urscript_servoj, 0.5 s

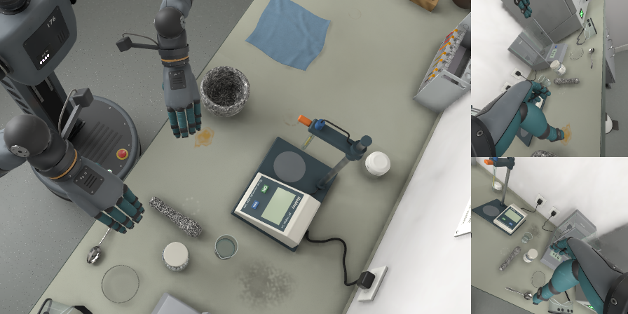R joints 120 44 -68 75 -100 105 -151, 490 -244 328, 0 0 -100, 100 0 0, 96, tips 15 -12 123, 21 106 124, 4 106 125, -13 107 122, -28 104 102. L joints 99 40 -77 108 83 -63 21, 465 13 165, 16 -8 -98, -63 76 -17, 81, tips 15 1 125, 21 -94 126, 4 -95 125, -12 -93 121, -28 -94 107. Torso joints 699. Camera 717 -351 1205, -8 32 -94, 85 51 10
servoj([2.0901, 0.7654, -1.1866, 1.3038, -1.7444, 1.8283, -2.6430]) # right
rq_move(0) # right
set_thumb([0.015, -0.012, 0.123]) # right
set_index([0.021, 0.106, 0.124]) # right
set_middle([0.004, 0.106, 0.125]) # right
set_ring([-0.013, 0.107, 0.122]) # right
set_little([-0.028, 0.104, 0.102]) # right
servoj([1.7326, 0.6991, -1.3455, 1.8881, 1.4470, -1.0957, 0.3714]) # left
rq_move(41) # left
set_thumb([0.015, 0.001, 0.125]) # left
set_index([0.021, -0.094, 0.126]) # left
set_middle([0.004, -0.095, 0.125]) # left
set_ring([-0.012, -0.093, 0.121]) # left
set_little([-0.028, -0.094, 0.107]) # left
set_torso([0.699])

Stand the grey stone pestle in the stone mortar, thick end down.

servoj([2.0903, 0.7662, -1.1861, 1.3044, -1.7435, 1.8289, -2.6427]) # right
servoj([1.5873, 0.4478, -1.3228, 1.5628, 1.5768, -0.9551, -0.1784]) # left
rq_move(81) # left
set_thumb([0.015, -0.005, 0.124]) # left
set_index([0.021, -0.087, 0.126]) # left
set_middle([0.004, -0.085, 0.125]) # left
set_ring([-0.012, -0.085, 0.121]) # left
set_little([-0.027, -0.087, 0.110]) # left
